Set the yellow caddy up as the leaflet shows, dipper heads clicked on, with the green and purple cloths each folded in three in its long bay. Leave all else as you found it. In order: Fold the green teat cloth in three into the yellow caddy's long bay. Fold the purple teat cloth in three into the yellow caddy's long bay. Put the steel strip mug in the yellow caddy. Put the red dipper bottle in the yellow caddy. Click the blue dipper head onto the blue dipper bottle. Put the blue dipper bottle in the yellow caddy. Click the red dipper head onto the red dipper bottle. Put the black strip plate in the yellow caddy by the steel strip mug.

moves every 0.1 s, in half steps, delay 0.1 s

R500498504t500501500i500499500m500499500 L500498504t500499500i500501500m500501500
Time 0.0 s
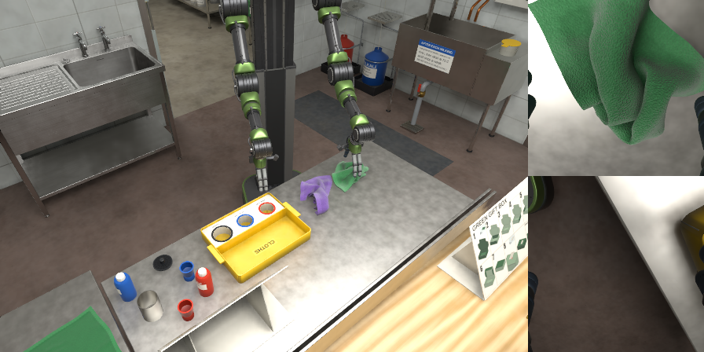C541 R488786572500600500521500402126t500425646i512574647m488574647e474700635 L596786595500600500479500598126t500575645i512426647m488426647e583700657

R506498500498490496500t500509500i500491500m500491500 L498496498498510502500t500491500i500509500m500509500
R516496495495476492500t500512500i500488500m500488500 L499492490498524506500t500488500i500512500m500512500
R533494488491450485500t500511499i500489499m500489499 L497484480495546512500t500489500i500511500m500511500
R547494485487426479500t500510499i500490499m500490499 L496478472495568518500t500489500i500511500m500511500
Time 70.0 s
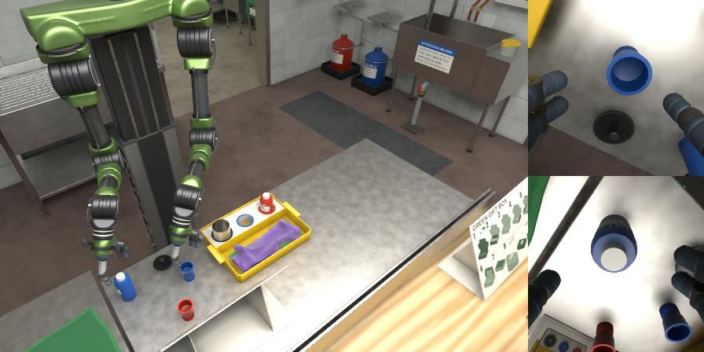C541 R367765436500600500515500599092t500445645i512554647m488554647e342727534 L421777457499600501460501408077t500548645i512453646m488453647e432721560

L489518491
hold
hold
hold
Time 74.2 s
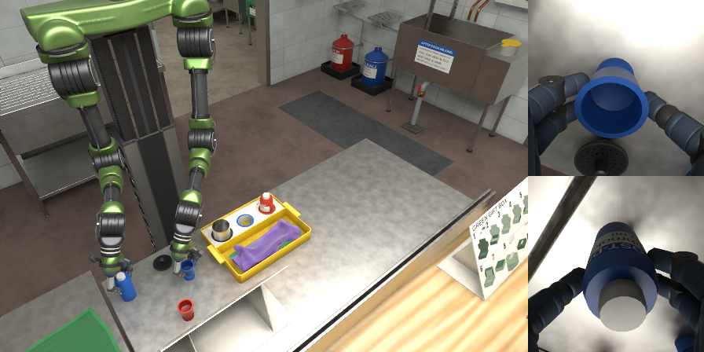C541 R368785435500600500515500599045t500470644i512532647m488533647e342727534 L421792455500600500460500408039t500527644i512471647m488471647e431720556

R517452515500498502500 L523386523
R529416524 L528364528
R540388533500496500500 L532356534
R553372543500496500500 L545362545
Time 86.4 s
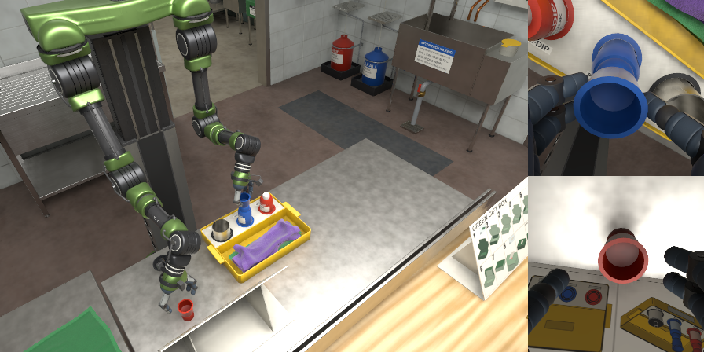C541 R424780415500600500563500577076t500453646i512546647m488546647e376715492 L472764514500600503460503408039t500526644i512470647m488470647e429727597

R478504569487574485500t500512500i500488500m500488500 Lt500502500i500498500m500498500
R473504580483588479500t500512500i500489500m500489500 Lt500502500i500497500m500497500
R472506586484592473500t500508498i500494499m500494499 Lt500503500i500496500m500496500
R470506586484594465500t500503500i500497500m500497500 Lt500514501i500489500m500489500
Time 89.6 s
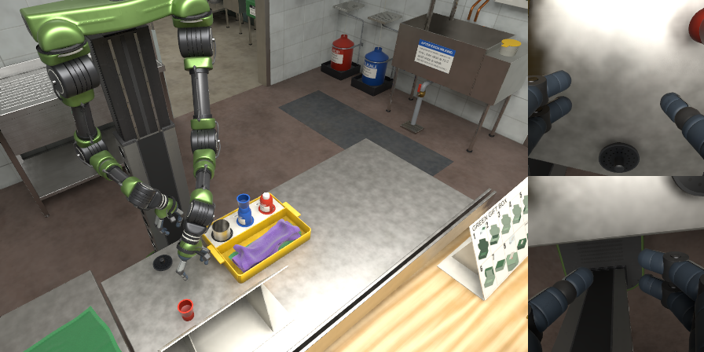C541 R399787500500600500420500440036t500473645i512526646m488526647e321722547 L431780446500600500438500422073t500546645i512456647m488456647e436714545

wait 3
L502498502
hold
hold
B503497500
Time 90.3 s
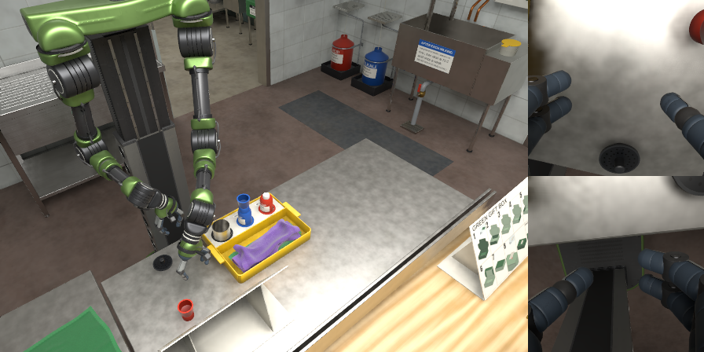C541 R399787500500600500420500440036t500473645i512526646m488526647e321722547 L432780446500600500438500422073t500546645i512456647m488456647e436714545

B510488501
B519475501
B527465502
L495506488502500500500 B532460502
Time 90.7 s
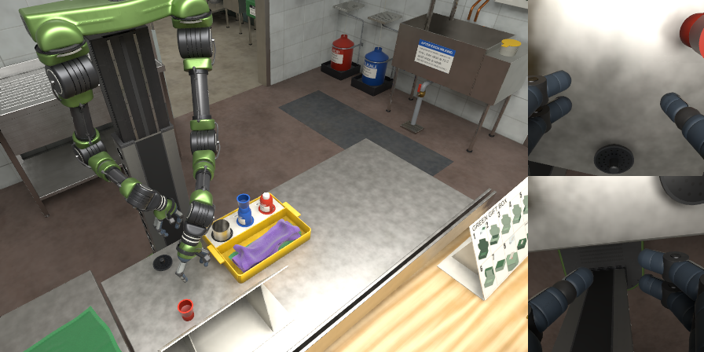C541 R398787495500600500420499440036t500473645i512526646m488526647e320722540 L431779441500600499438499421073t500546645i512456647m488456647e435714539

B532460502
B528465501
L501496508 B520475501
B510488500
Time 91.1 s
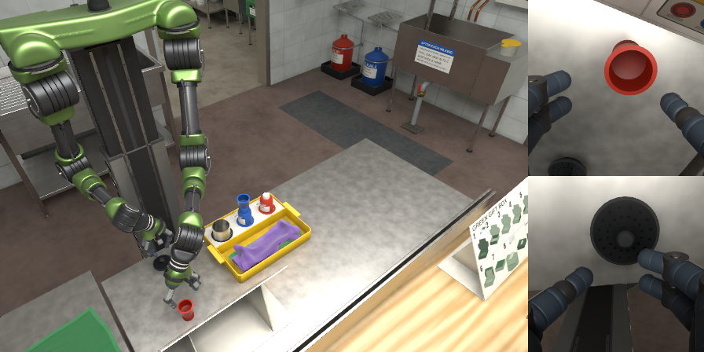C541 R392788471500600501420501440036t500473645i512526646m488526647e315722519 L425781417500600501439501421073t500546645i512456647m488456647e430714518

hold
hold
hold
hold
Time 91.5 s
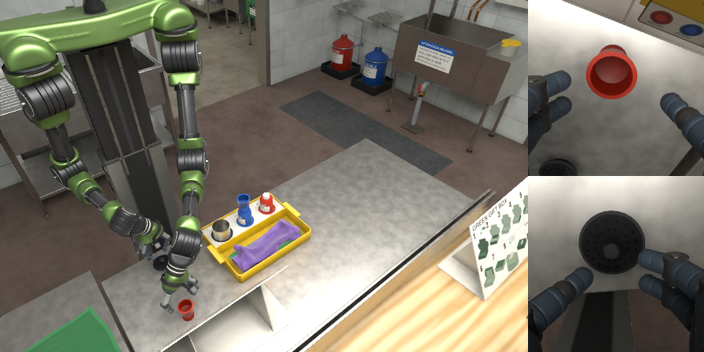C541 R392787470500600500420500440036t500473645i512526646m488526647e313721515 L425780416500600500439500421073t500546645i512456647m488456647e429715515

hold
hold
hold
hold
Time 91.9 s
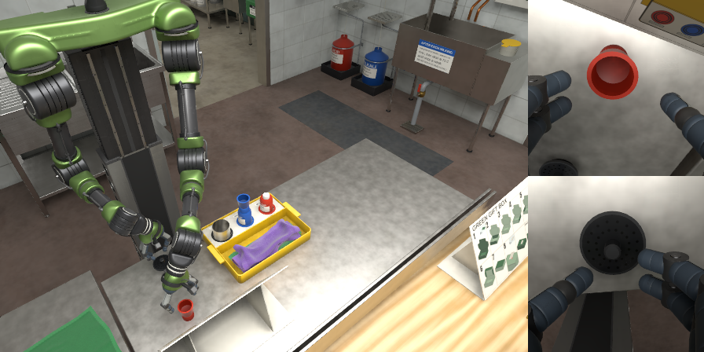C541 R392787469500600501420500440036t500473645i512526646m488526647e314722516 L425780414500600500439500421073t500546645i512456647m488456647e429714514

hold
hold
hold
hold
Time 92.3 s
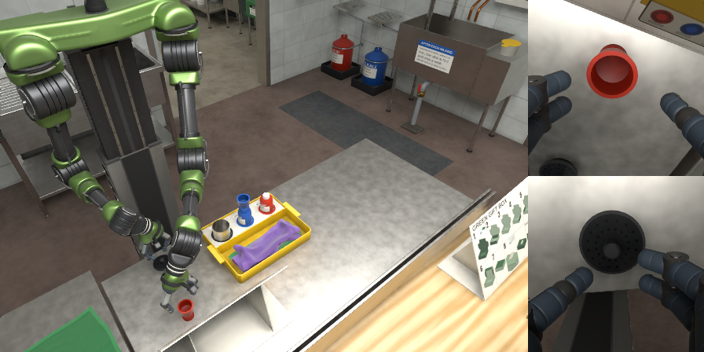C541 R392787469500600500420500440036t500473645i512526646m488526647e313722516 L425780415500600500439500421073t500546645i512456647m488456647e429714514

R506522500 L502514500
R512544503 L504528500
R514560505 L506546502
R510560503 L506556504
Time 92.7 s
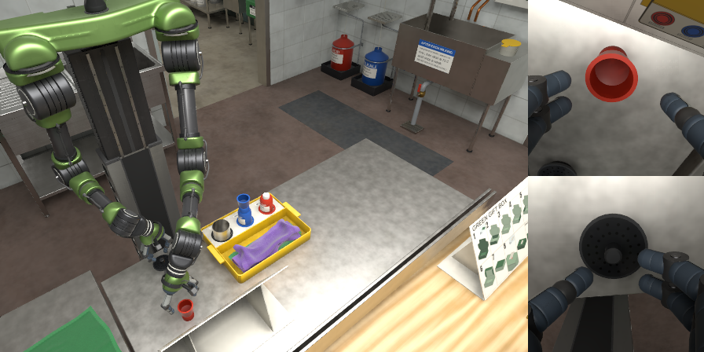C541 R392790469500600501420500440036t500473645i512526646m488526647e314722515 L425782415500600500439500421073t500546645i512456647m488456647e429714514

R504542502 L504556504
R500522502 L502546504
L500528502
hold
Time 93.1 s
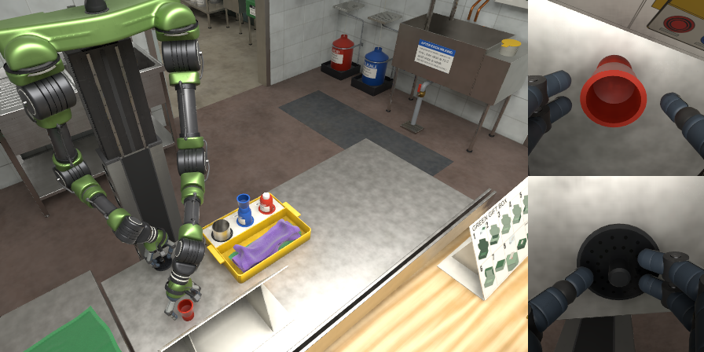C541 R394798469500600501420500440036t500473645i512526646m488526647e316723513 L426791415500600500439500421073t500546645i512456647m488456647e429713512

hold
hold
hold
R502502504498500500500t500504500i500495500m500495500 L500500504t500491500i500508500m500508500
L500502504t500488500i500512500m500512500
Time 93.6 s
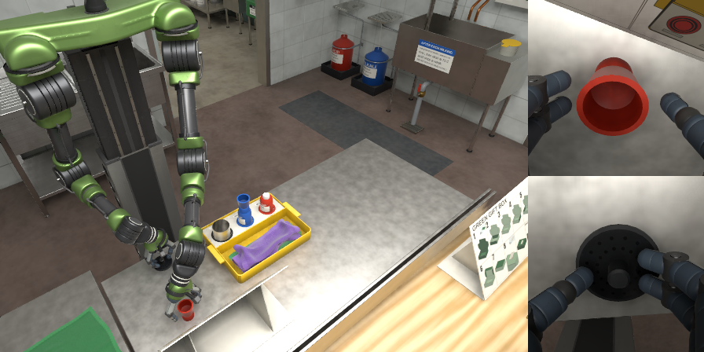C541 R394798469500600500420500440036t500473645i512526646m488526647e316723513 L426793415500600500439500421073t500546645i512456647m488456647e429712511

R500502504t500504500i500495500m500495500 Lt500488500i500512500m500512500
Rt500504500i500495500m500495500 Lt500488500i500512500m500512500
Rt500504500i500495500m500495500 Lt500488500i500513500m500513500
Rt500504500i500495500m500495500 Lt500488500i500512500m500512500
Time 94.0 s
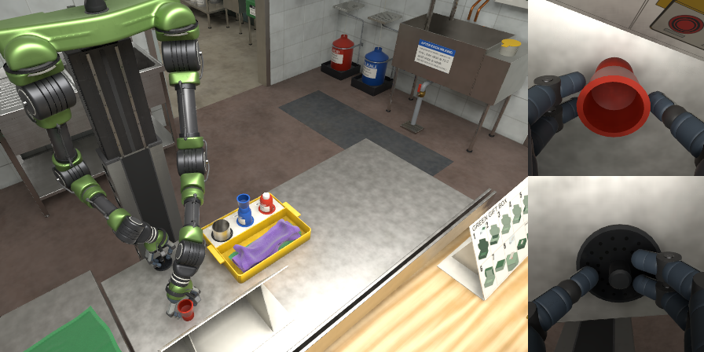C541 R394799469500600500420500440026t500477645i512520647m488520647e315723513 L426794415500600500439500421046t500532645i512469647m488469647e429712511

Rt500504500i500495500m500495500 Lt500490497i500508498m500507498
Rt500504500i500495500m500495500 L502500502t500479492i500515494m500515494
Rt500504500i500495500m500495500 Lt500470486i500523491m500522491
Rt500504500i500495500m500495500 Lt500471488m500523492
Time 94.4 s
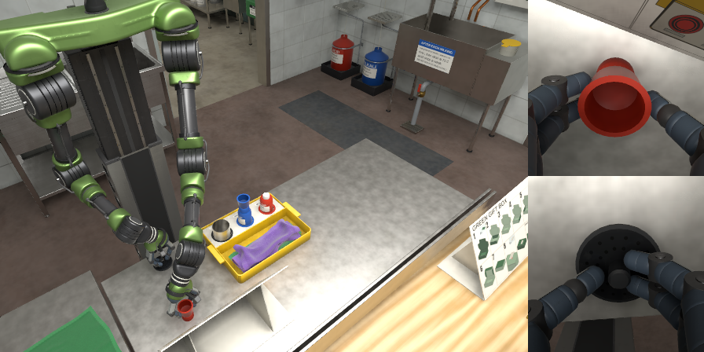C541 R394799469500600500420500440015t500482645i512514647m488514647e315723513 L426794415500600500439500421040t500529645i512472647m488472647e429712511

Rt500504500i500495500m500495500 Lt500471488i500526491m500526491
Rt500499500i500499500m500499500 L500496504t500472489
Rt500510496i500492496m500491496 L503482512
Rt500521490i500484492m500484492 L510464525500498500500
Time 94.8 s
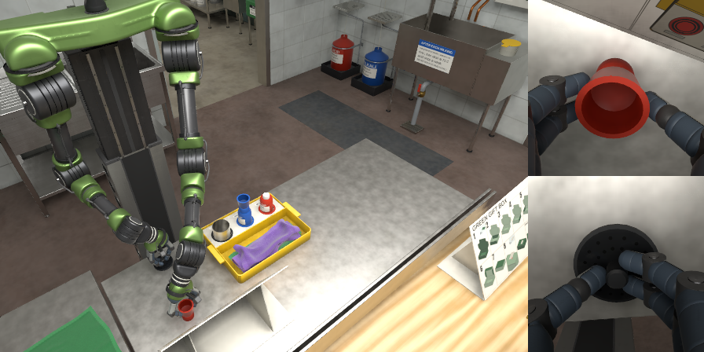C541 R394799469500600500420500440010t500484646i512511647m488512647e315723513 L426794415500600500439500421039t500527644i512472647m488471647e429712511

Rt500528484i500479489m500478488 L525448554500494500500
Rt500526485 L537438582500492500500
Rt500525486i500479490m500478489 L549432605500490500500
R502496502t500524487 L555428616500488500500
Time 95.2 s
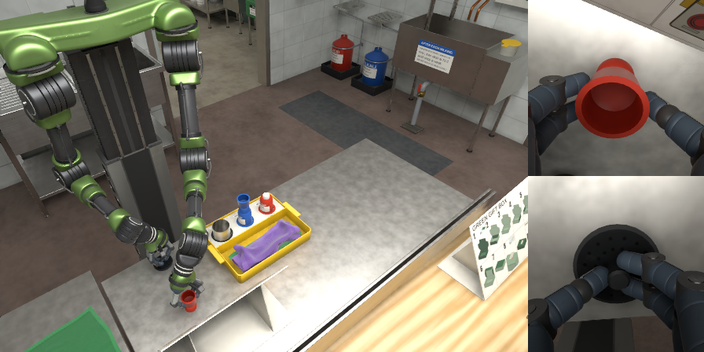C541 R394799469500600500420500440005t500487644i512510646m488510646e315723513 L429786422500600500441500420039t500527644i512472647m488471647e430718521

R506482500 L557426620502488500500
R516464493 L556426622502488500500
R537444480 L557426620502488500500
R560430468 L557428620502488500500
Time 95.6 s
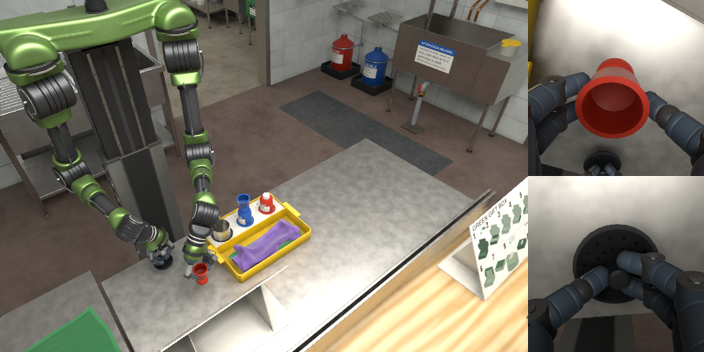C541 R395796469500600500420500440005t500487644i512509646m488510646e316723512 L439774441500600499446499416039t500527644i512472647m488471647e430724540

R579418457 L557428620502488500500
R587412451 L557428620502488500500
R587412451 L557426620502488498500
R581416455 L555426620502488498500
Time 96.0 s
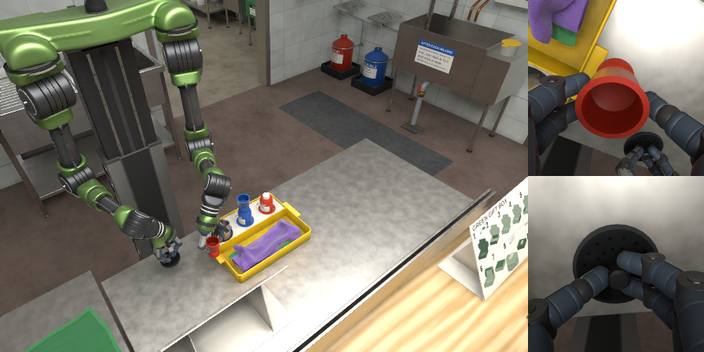C541 R406784462500600500420500440005t500487644i512509646m488510646e324726505 L449762461499600499452499412039t500527644i512472647m488471647e427727555

R564432464500498500500 L553428616502488498500
R548450475 L549432609502488500500
R527470486 L540446589502490500500
L530460568
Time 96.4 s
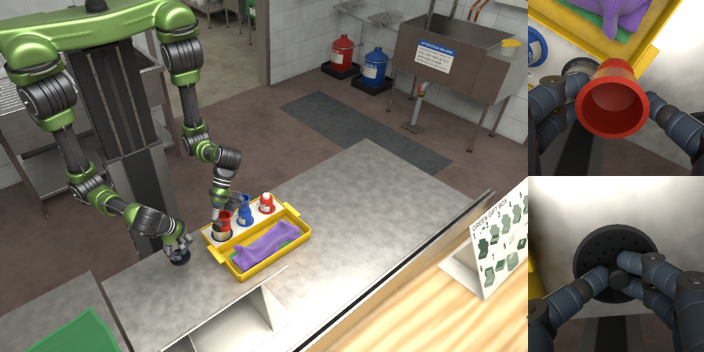C541 R419772455500600500421500439005t500487644i512509646m488510646e336727496 L458750480500600499459499409039t500527644i512472647m488471647e423727564

L516476539502496500500
L507488518
hold
hold
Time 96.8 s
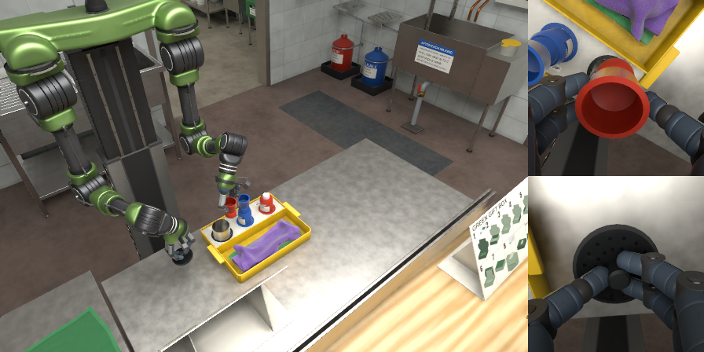C541 R420770454500600500421500439005t500487644i512509646m488510646e337727494 L462745489500600500462500408039t500527644i512472647m488471647e421727566

hold
B499503500
B495512500
B490525500
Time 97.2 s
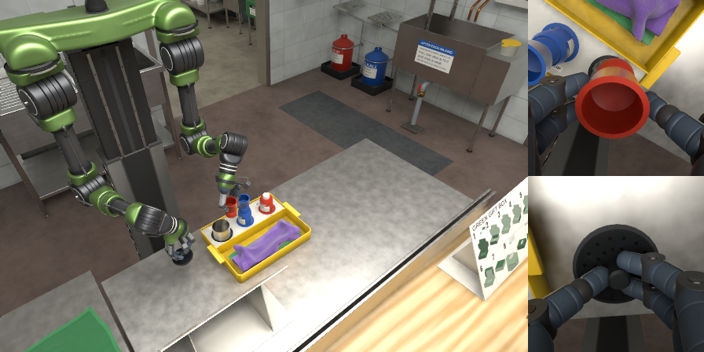C541 R420770454500600500421500439005t500487644i512509646m488510646e338727495 L462744489500600500462500408039t500527644i512472647m488471647e422727566

B485538500
B481548499
B478554499
L504500506498500500500 B478556500
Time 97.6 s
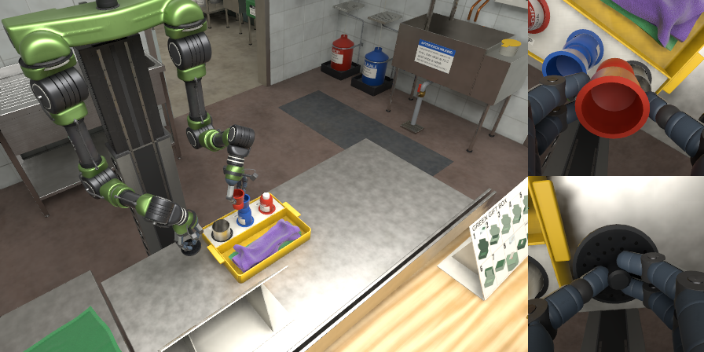C541 R428770468500600500421500439005t500487644i512509646m488510646e346727509 L470744502500600501462501408039t500527644i512472647m488471647e430727580

B478554500
B480550499
B483542499
L492498496 B488532500
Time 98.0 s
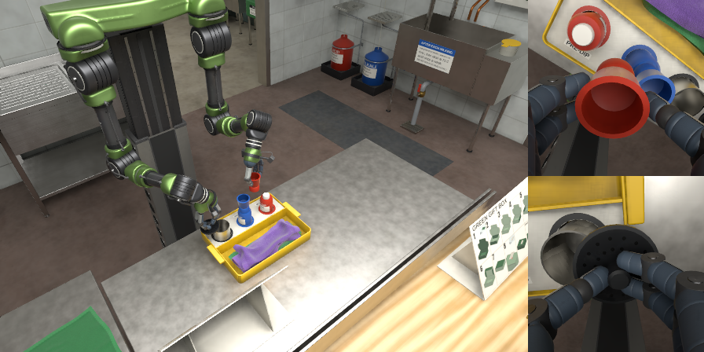C541 R442770491500600499421499439005t500487644i512509646m488510646e359727531 L485745526500600500461500408039t500527644i512472647m488471647e443727602

B492520500
Rt500523488i500478489m500477488
hold
hold
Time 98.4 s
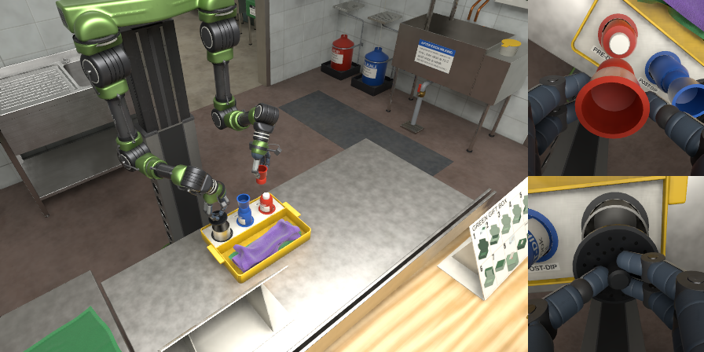C541 R448770500500600499421499439005t500487644i512509646m488510646e364727540 L490745535500600499461499408039t500527644i512472647m488471647e448727611

hold
hold
hold
hold
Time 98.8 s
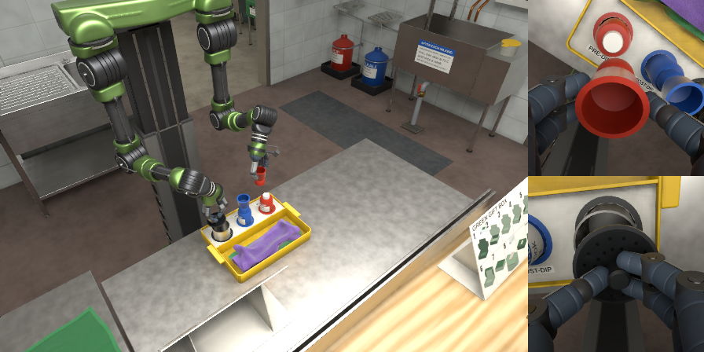C541 R446770498500600500421500439005t500487644i512509646m488510646e364727539 L488745533500600500461500408039t500527644i512472647m488471647e448727611

hold
hold
Lt500473490
hold
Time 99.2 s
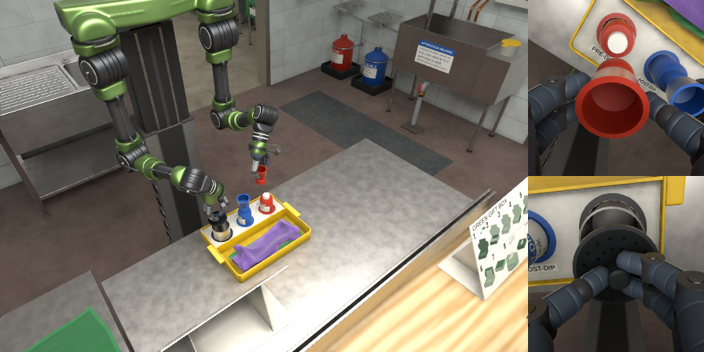C541 R447770499500600500421500439005t500487644i512509646m488510646e364727539 L489745534500600500461500408039t500527644i512472647m488471647e448727611

hold
hold
L502522506
L503546508
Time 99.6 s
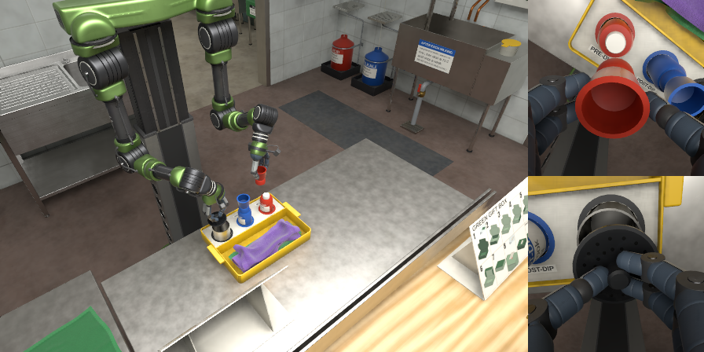C541 R447770499500600500421500439005t500487644i512509646m488510646e364727539 L489745534500600500461500408039t500527644i512472647m488471647e448727611

L503564510
L503564510
L501546508
hold
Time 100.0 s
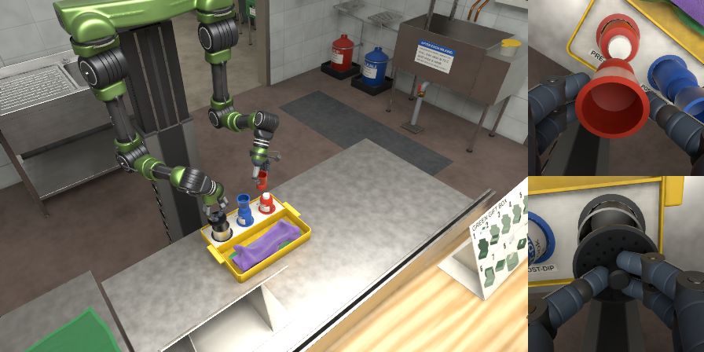C541 R447770499500600500421500439005t500487644i512509646m488510646e364727539 L490754535500600500461500408039t500527644i512472647m488471647e445726614

hold
hold
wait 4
L496498500
hold
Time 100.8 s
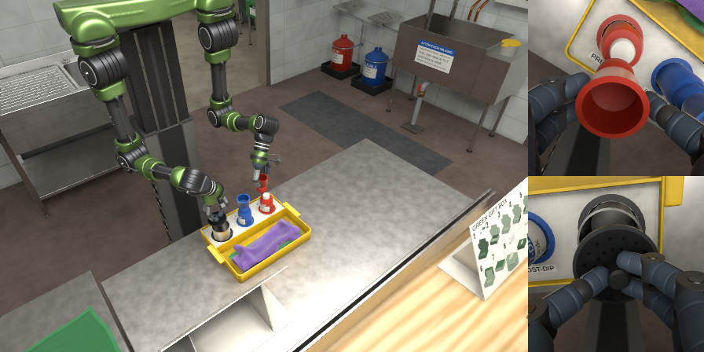C541 R447770499500600500421500439005t500487644i512509646m488510646e364727539 L490757535500600500461500408039t500527644i512472647m488471647e444726615

hold
hold
L513504491502500498500
L525512482
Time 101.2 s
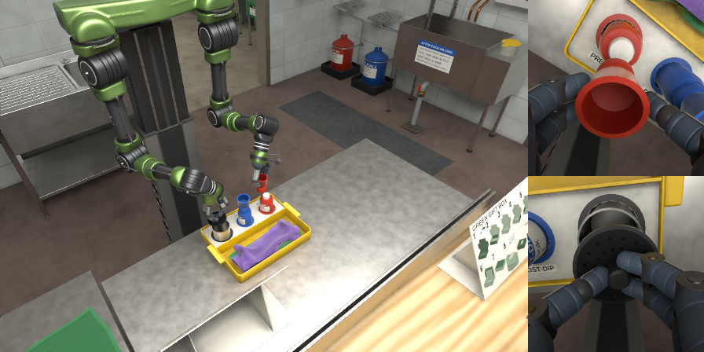C541 R447770499500600500421500439005t500487644i512509646m488510646e364727539 L490757535500600500461500408039t500527644i512472647m488471647e445726615

L527522480502500498500
L521530483502500498500
L510532493
L502530498500500498500
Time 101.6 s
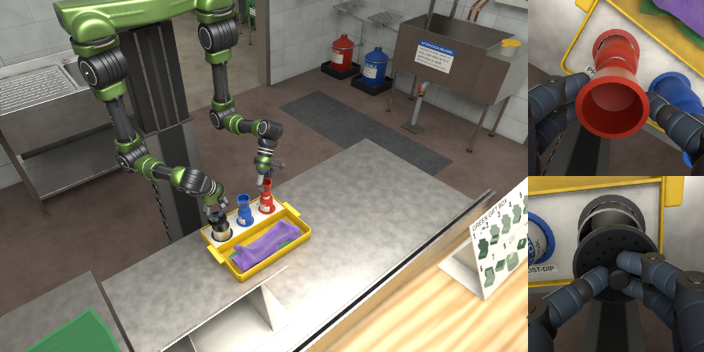C541 R447770499500600500421500439005t500487644i512509646m488510646e364727539 L494761532501600502461502408039t500527644i512472647m488471647e447727612

L500524502
L498522502
L498518502
L498520502
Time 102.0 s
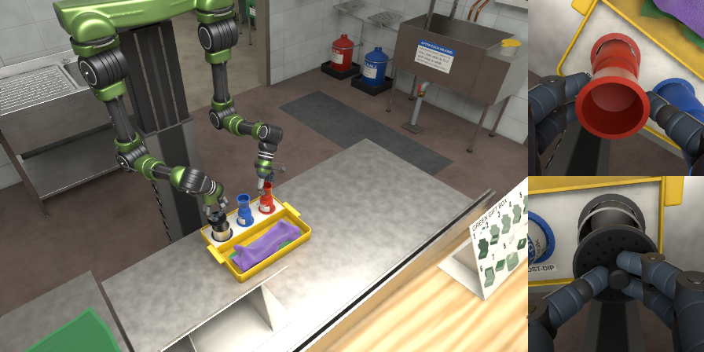C541 R447770499500600500421500439005t500487644i512509646m488510646e364727539 L495764531502600501462502408038t500527644i512472647m488472646e447727612

L500524502
Rt500522489i500478488 L500528502t500471488i500525492m500525492
hold
L500524502
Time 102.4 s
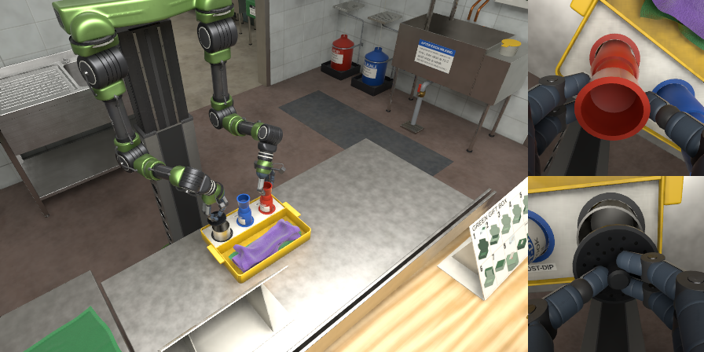C541 R446770499500600500421500439005t500487644i512509646m488510646e364727539 L494765531502600501462502408038t500527644i512472646m488471646e447727612

L500514502
L500502502
L500494504
L500490502
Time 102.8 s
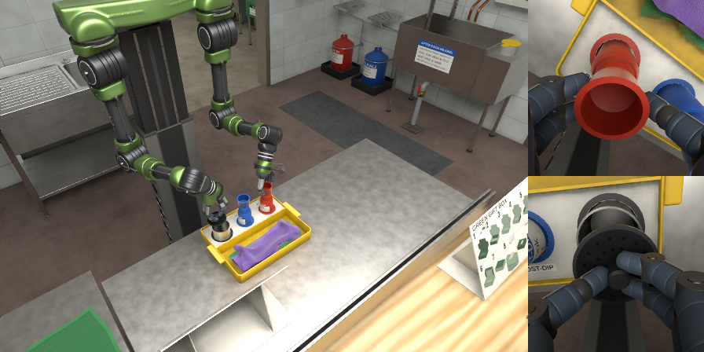C541 R447770499500600500421500439005t500487644i512509646m488510646e364727539 L494765531502600502462502408038t500527644i512471646m488471646e447727612

L500488502
L498490502
hold
hold
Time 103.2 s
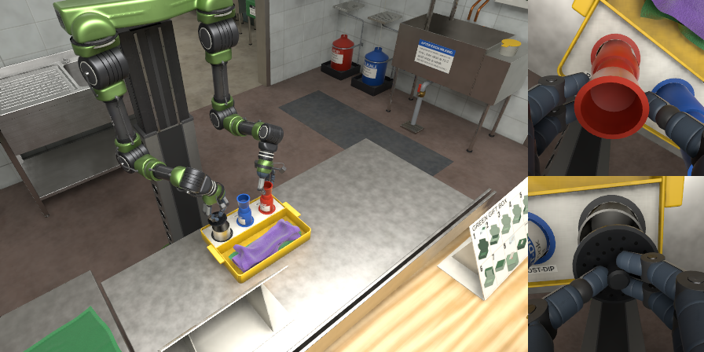C541 R447770499500600500421500439005t500487644i512509646m488510646e364727539 L495764531501600502461502408039t500527644i512471646m488471646e447727612

hold
hold
L500502500t500479493i500520495m500519495
L500506500t500493498i500507499m500507499
Lt500501500i500499500m500499500
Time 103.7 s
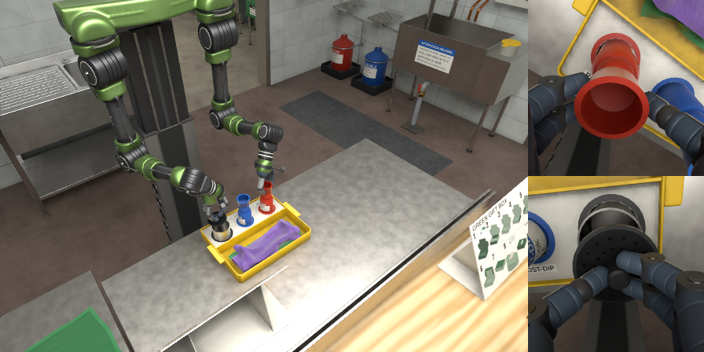C541 R447770499500600500421500439005t500487644i512509646m488510646e364727539 L495764531502600502461502408039t500527644i512471647m488471646e447727612

Lt500502500i500498500m500498500
Lt500502500i500497500m500497500
R500500500 Lt500503500i500496500m500496500
R508508495 Lt500513501i500488500m500489500
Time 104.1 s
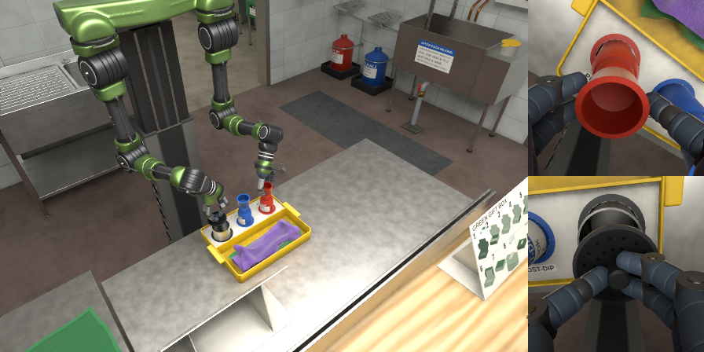C541 R447770499500600500421500439005t500487644i512509646m488510646e364727539 L495764531502600502461502408044t500530644i512468647m488468647e447727612

R515518489 Lt500517501i500488500m500489500
R517526489 Lt500512501
R510530493 L500496502t500504501
R506528496 L500474504i500499500m500498500
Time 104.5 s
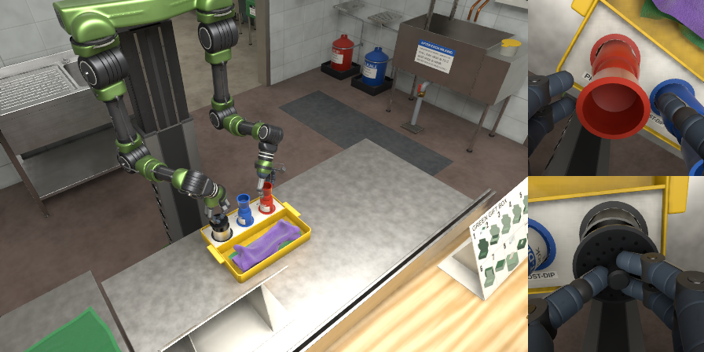C541 R449773498500600500421500439005t500487644i512509646m488510646e366727538 L495765531502600502462502408070t500545645i512457647m488458647e447727612

R500526500 L505448508
L521414519
R498508502 L542392537500500502500
L568402558
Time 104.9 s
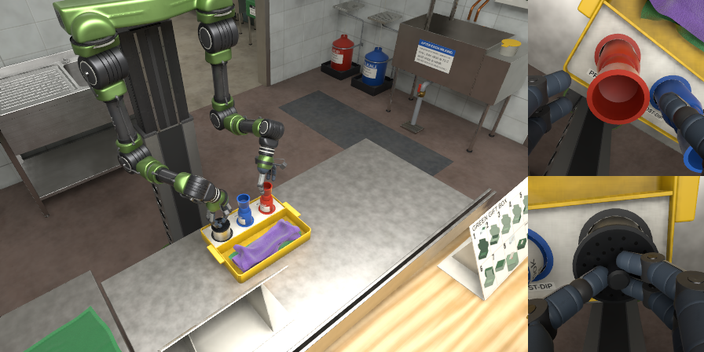C541 R450777497500600500421500439005t500487644i512509646m488510646e366727538 L496757532502600501461502408071t500545646i512456647m488456647e448727611

L590428574498500502500
L586460574
L570482561500500502500
L542494537
